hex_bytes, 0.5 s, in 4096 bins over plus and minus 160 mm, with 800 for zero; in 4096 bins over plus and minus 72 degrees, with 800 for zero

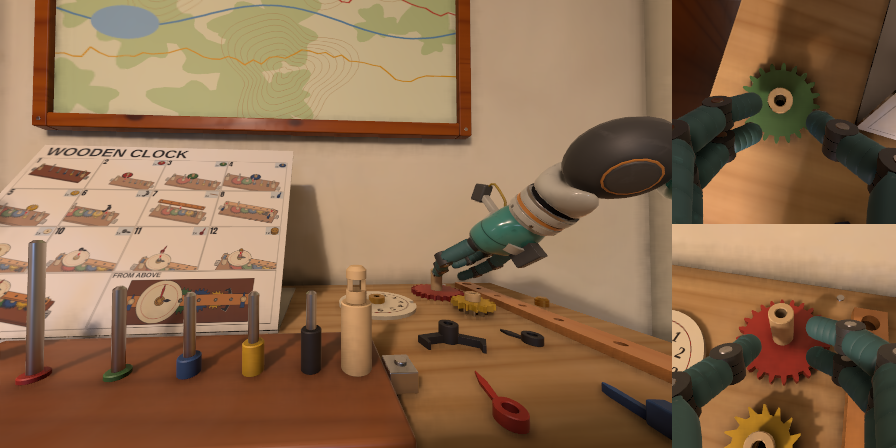R 200 71 388, -25 57 78, 95 -1 31, 30, tips 0 -24 146, 12 23 147, -12 23 147. L -557 54 210, -15 88 45, 95 0 31, 29, tips 0 24 145, 12 -23 146, -12 -23 146. Base. Camera 123, 0 -2 100, 100 0 0

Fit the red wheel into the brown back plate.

8177E096B7F4800808C6880081D7FD8007E37FE8007E37FE7F7800804800800800C2F800800800800800800800800800800800800
